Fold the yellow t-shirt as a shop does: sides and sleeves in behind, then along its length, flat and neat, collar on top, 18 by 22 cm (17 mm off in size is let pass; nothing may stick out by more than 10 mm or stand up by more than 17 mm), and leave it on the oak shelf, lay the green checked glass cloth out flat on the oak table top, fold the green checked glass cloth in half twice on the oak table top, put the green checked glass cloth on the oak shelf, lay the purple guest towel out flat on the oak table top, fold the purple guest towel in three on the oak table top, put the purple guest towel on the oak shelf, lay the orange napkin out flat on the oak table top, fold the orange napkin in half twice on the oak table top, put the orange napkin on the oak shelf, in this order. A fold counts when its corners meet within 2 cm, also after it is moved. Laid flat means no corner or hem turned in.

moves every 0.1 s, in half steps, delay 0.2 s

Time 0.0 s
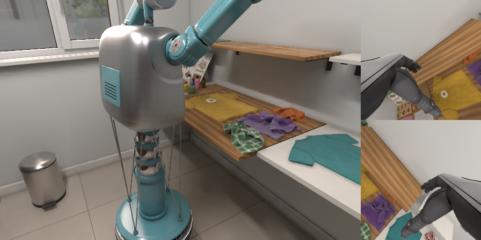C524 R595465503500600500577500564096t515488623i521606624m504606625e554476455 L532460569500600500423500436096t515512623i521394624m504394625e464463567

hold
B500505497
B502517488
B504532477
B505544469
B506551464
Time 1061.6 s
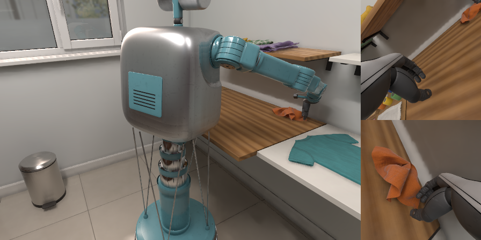C524 R668629542501600502542498591029t515525625i521569625m504569626e612556470 L518596592514598510421517441029t515475624i521431625m504431625e423571591

R502514503
R502514503
R501512504
R500510503
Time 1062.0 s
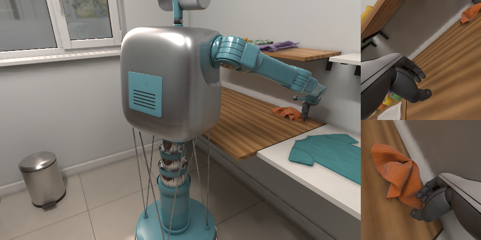C524 R668631542501600502542498591029t515525625i521569625m504569626e610558474 L518596592514598510421517441029t515475624i521431625m504431625e423571591

R501506502
R500506500500500500500
Ri499501500
hold
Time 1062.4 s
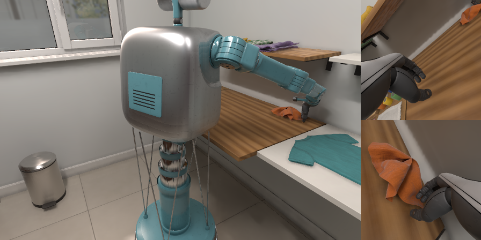C524 R668632543501600502542497591029t515525625i521568625m504569626e609559476 L518596592514598510421518441029t515475624i521431625m504431625e423571591

R500506500t500504499i500498500m500496499
R500506503t500506499i500496500m500494499
R502506506t500506500i500496500
R503504508i500496500m500496500
R502504506t500504500i500496500m500496500
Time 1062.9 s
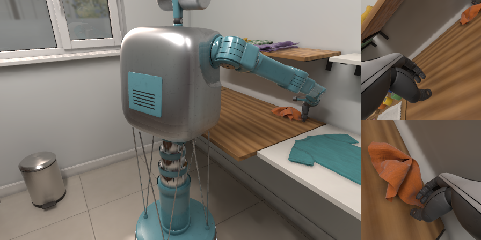C524 R669633543501600502543497590023t515527624i521566625m504565625e609559477 L518596592514598510421518441029t515475624i521431625m504431625e423571591

R502504506t500506499i500496500m500496500
R502504506t500507499i500496500m500496500
R503504508i500496500m500496500
R503504508t500504500i500496500m500496500
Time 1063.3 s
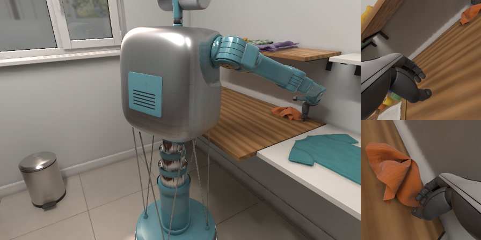C524 R669633544501600502543498590015t515531624i521561625m504560625e608559480 L518596592514598510421517441029t515475624i521431625m504431625e423571591

R502502506t500504500i500496500m500496500
R502502506t500504500i500496500m500496500
Rt500505500i500496500m500496500
Rt500505500i500496500m500496500
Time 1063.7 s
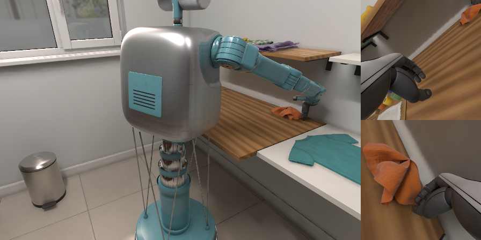C524 R670633546501600502543497590005t515535624i521555625m504555625e606559485 L518596592514598510421517441029t515475624i521431625m504431625e423571591

Rt500505500i500496500m500496500
Rt500506500i500496500m500495500
Rt500507499i500495499m500495500
Rt501511497i500494498m500497499
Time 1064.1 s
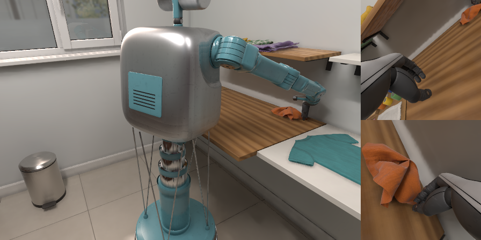C524 R670632546501600502543497590000t515538625i521552626m504552626e606558487 L518596592514598510421518441029t515475624i521431625m504431625e423571591

Rt502527489i498484493m501492495
Rt505539480i497475487m501487492
Rt505541477i495475486m501487492
Rt505537479i493478488
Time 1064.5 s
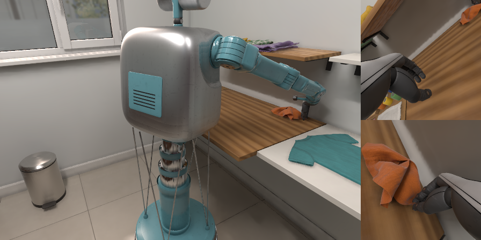C524 R670632546501600502543497590000t516541625i525549625m505549625e606558487 L518596592514598510421517441029t515475624i521431625m504431625e423571591

Ri495476487
Ri496475486
hold
R499502498
R500500497
R499494496502502499500
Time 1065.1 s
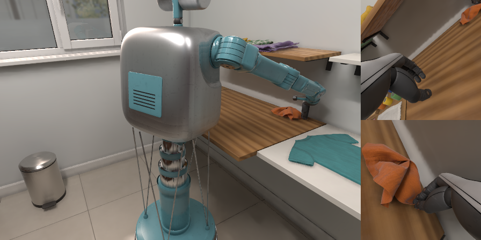C524 R670632546501600503543497590000t514545624i522549625m504547624e605558487 L518596592514598510421518441029t515475624i521431625m504431625e423571591

R498488494503502498500
R495484491504502499500
R494480492504502499500
R492480493504502499500
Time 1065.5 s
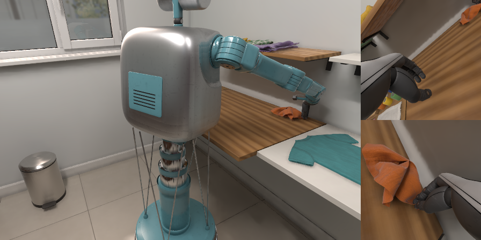C524 R670631546502600503543496590000t514545624i522549625m504547624e608559480 L518596592514598510421517441029t515475624i521431625m504431625e423571591

R493482491504502499500
R495484491504502499500
R494486492
R496490495502502499500
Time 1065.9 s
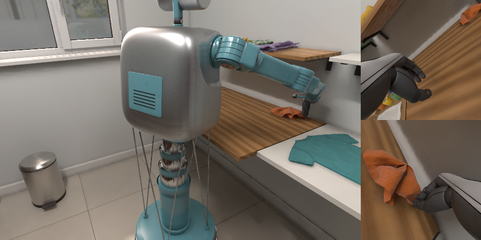C524 R668627544503600506544493589000t514545624i522549625m504547624e612557470 L518596592514598510421517441029t515475624i521431625m504431625e423571591

R499494498
hold
hold
hold
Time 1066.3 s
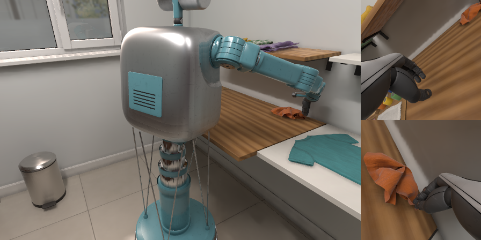C524 R668625543504600508546491589000t514545624i522549625m504547624e613555466 L518596592514598510421517441029t515475624i521431625m504431625e423571591

hold
R494496499
R487492500502502499500e508486484
R476484501e509476473
R463476501504504499500
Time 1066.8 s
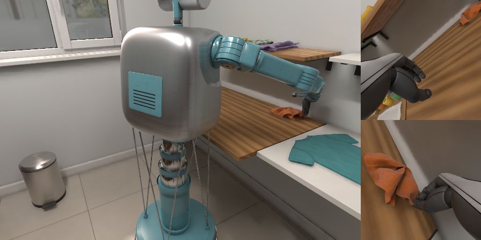C524 R667625543504600508546491589000t514545624i522549625m504547624e613555465 L518596592514598510421517441029t515475624i521431625m504431625e423571591

R451470503504504499500
R446466502506504498500
R442468504504506499500
R441472506504506499500
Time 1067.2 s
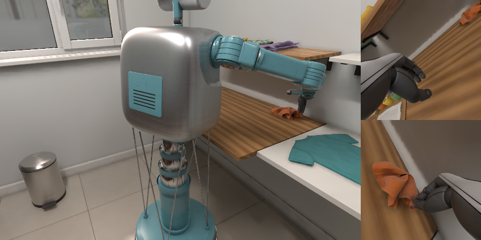C524 R660620543506599510547489587000t514545624i522549625m504547624e615550458 L518596592514598510421517441029t515475624i521431625m504431625e423571591

R439478510
R437484511502504499500
R437488514502504499500
R435490515503504500500
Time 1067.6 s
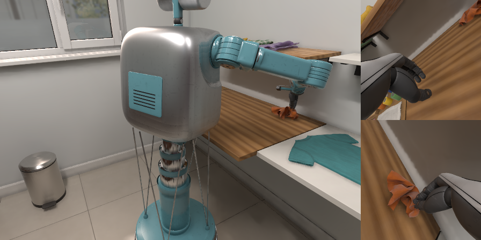C524 R647614545507599512550486585000t514545624i522549625m504547624e615548450 L518596592514598510421517441029t515475624i521431625m504431625e423571591

R435490515503504500500
R435490515502504499500
R433490514500504500500
R435488515500504500500e499506516
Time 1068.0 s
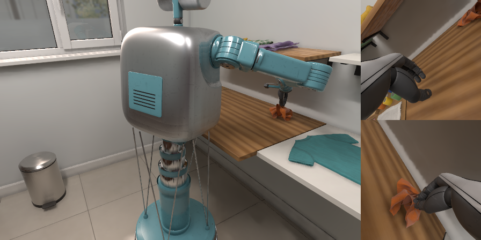C524 R634611548509599514552484584000t514545624i522549625m504547624e614550449 L518596592514598510421517441029t515475624i521431625m504431625e423571591

R437488514
R437486516500502500500
R437484516500504500500
R437480516
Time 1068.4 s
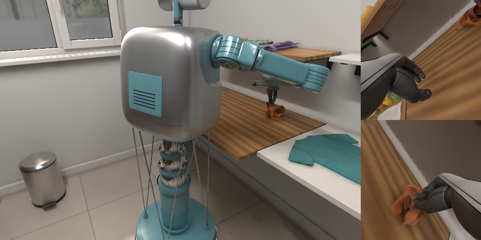C524 R620609551509599514554483582000t514545624i522549625m504547624e614552452 L518596592514598510421517441029t515475624i521431625m504431625e423571590

R440478517498502501500
R441476516
R440476517498502501500e498504542
R440476517498502501500e496502546
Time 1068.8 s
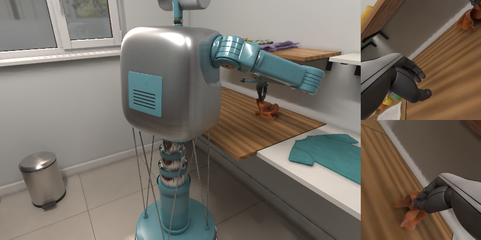C524 R606605554510599514556483581000t514545624i522549625m504547624e613555458 L518596592514598510421517441029t515475624i521431625m504431625e423571590

R440476517497502502500
R442472517
R447468516498502501500
R453462514498502501500
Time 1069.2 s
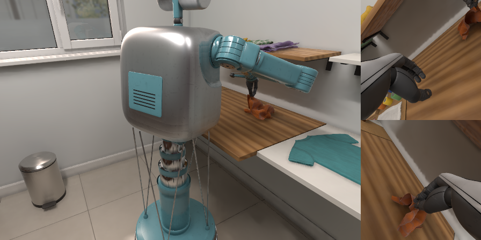C524 R593599557509599512558485580000t514545624i522549625m504547624e612556468 L518596592514598510421518441029t515475624i521431625m504431625e423571590

R463454511497502502500
R470446511497502502500
R475440510e498472542
R476438508498502501500
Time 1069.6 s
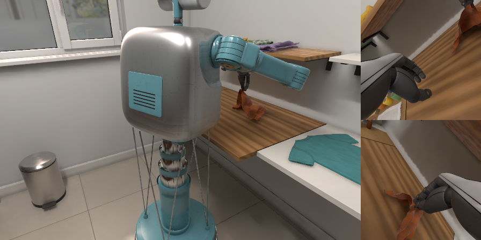C524 R583591560508599511559487580000t514545624i522549625m504547624e610556478 L518596592514598510421517441029t515475624i521431625m504431625e423571590

R479436509497504502500
R479438509
R479438509497502502500
R481438508e496452534
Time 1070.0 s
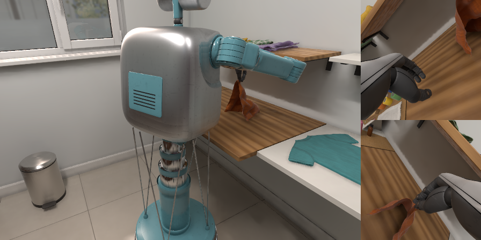C524 R578578562506599509560489579000t514545624i522549625m504547624e609550486 L518596592514598510421517441029t515475624i521431625m504431625e423571591

R487436505e501430524
R491434502e506418511
R496434501498502501500e505414504
R500434500e503414498
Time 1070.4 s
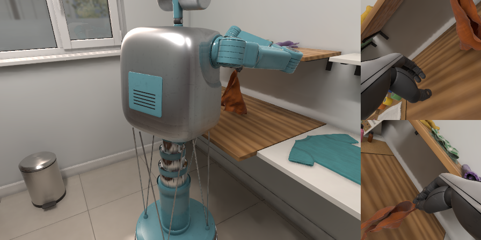C524 R574564564506600508561491579000t514545624i522549625m504547624e608540493 L518596592514598510421517441029t515475624i521431625m504431625e423571591

R500434500e499420496
R500434500e495426494
R500438500e495444494
R500448500e495462496
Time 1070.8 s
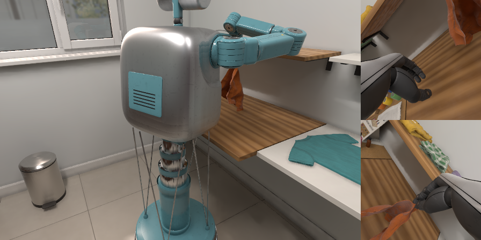C524 R573550564505600507562491578000t514545624i522549625m504547624e609522493 L518596592514598510421517441029t515475624i521431625m504431625e423571591

R500464500
R501480502
R500492500
hold
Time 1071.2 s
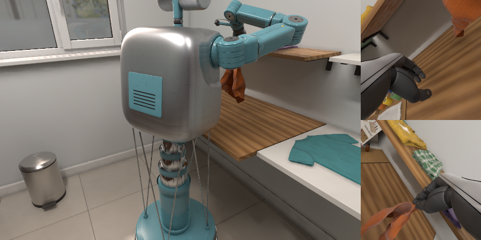C524 R573539564505600507562492578000t514546624i522549625m504547624e608513493 L518596592514598510421517441029t515475624i521431625m504431625e423571591

hold
hold
hold
hold
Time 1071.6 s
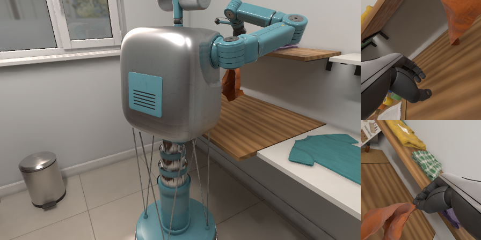C524 R573538564505600507562492578000t514546624i522549625m504547624e607512493 L518596592514598510421517441029t515475624i521431625m504431625e423571591

hold
hold
hold
hold
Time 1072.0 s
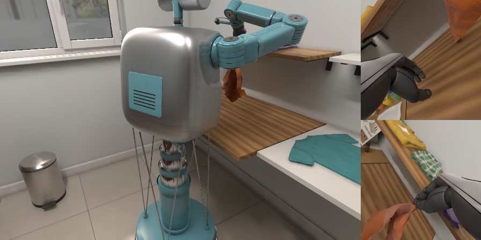C524 R573538564505600507562492578000t514546624i522549625m504547624e607512493 L518596592514598510421517441029t515475624i521431625m504431625e423571591

hold
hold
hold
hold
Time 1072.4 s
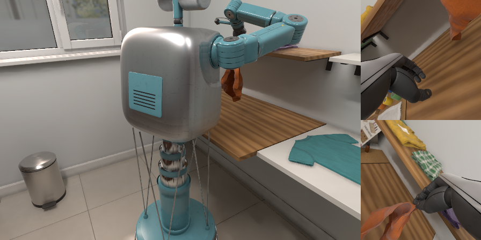C524 R573538564505600507562492578000t514546624i522549625m504547624e607512493 L518596592514598510421517441029t515475624i521431625m504431625e423571591

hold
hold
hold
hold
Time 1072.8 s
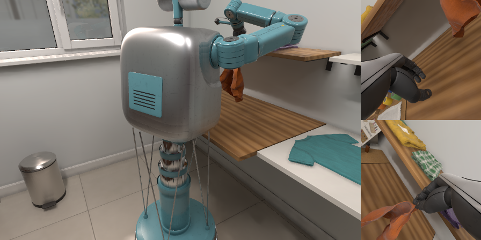C524 R573538564505600507562492578000t514546624i522549625m504547624e607512493 L518596592514598510421517441029t515475624i521431625m504431625e423571591

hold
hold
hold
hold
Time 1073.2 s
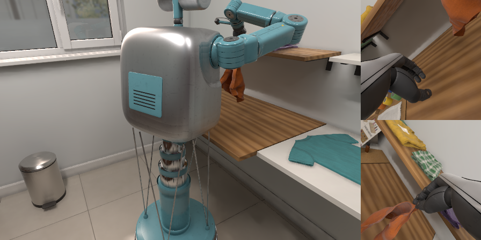C524 R573538564505600507562492578000t514546624i522549625m504547624e607512493 L518596592514598510421517441029t515475624i521431625m504431625e423571591

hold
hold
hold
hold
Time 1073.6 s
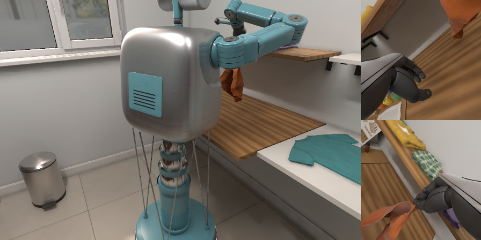C524 R573538564505600507562492578000t514546624i522549625m504547624e607512493 L518596592514598510421517441029t515475624i521431625m504431625e423571591

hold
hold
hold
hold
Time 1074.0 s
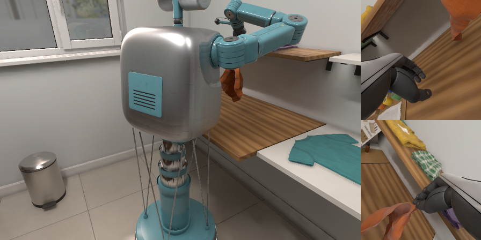C524 R573538564505600507562492578000t514546624i522549625m504547624e607512493 L518596592514598510421517441029t515475624i521431625m504431625e423571591

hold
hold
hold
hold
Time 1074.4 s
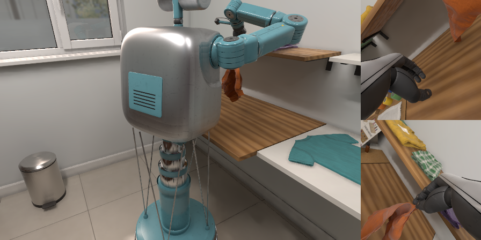C524 R573538564505600507562492578000t514546624i522549625m504547624e607512493 L518596592514598510421517441029t515475624i521431625m504431625e423571591

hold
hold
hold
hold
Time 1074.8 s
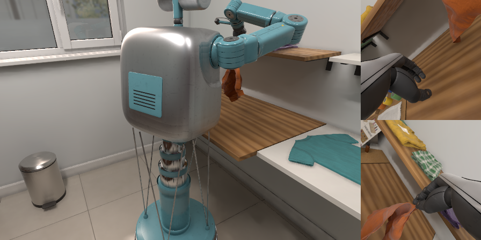C524 R573538564505600507562492578000t514546624i522549625m504547624e607512493 L518596592514598510421517441029t515475624i521431625m504431625e423571591

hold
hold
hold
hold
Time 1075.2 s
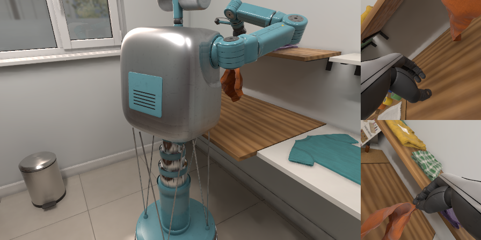C524 R573538564505600507562492578000t514546624i522549625m504547624e607512493 L518596592514598510421517441029t515475624i521431625m504431625e423571591

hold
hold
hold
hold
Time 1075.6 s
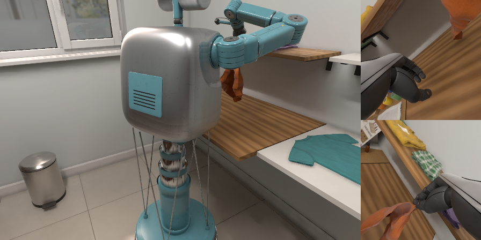C524 R573538564505600507562492578000t514546624i522549625m504547624e607512493 L518596592514598510421517441029t515475624i521431625m504431625e423571591

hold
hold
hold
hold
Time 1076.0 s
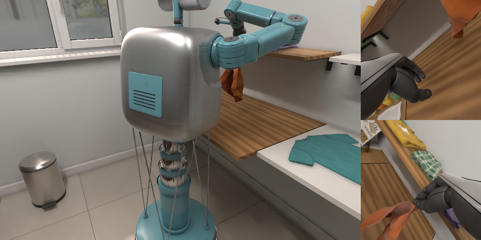C524 R573538564505600507562492578000t514546624i522549625m504547624e607512493 L518596592514598510421517441029t515475624i521431625m504431625e423571591

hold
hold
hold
B500502497
